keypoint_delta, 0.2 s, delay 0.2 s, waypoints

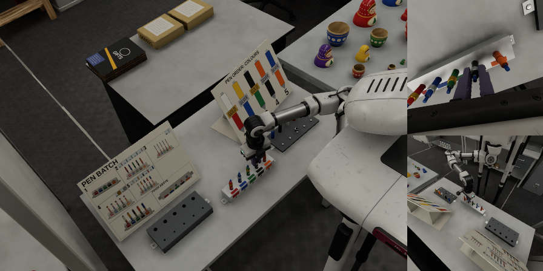R 52 1271 893, 0 100 1, 88 -1 48, 14. Base. Camera 1362, -10 77 63, 99 13 0

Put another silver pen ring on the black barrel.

R502500500487500494509500506 B500500500
